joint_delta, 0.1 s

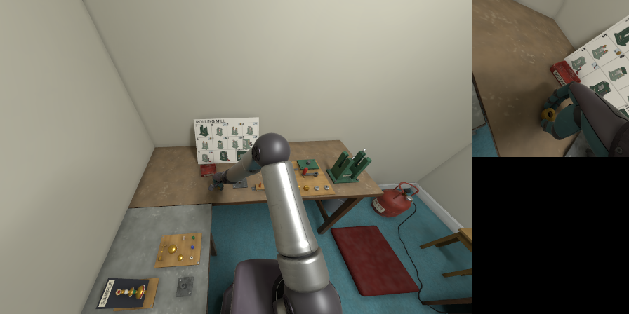R joints -21 59 12 92 -19 -5 0, 540 332 816, -1 0 -100, 71 70 0, 21, tips 14 28 124, 23 62 125, 6 66 125, -10 43 56, -22 42 51. Torso joints 725. Base. Camera 23 166 1612, 70 9 -71, 13 -99 0

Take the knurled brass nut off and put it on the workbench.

R499500499500500500500485t500506499i500498499m500496499r500500500l500500500 B500500500
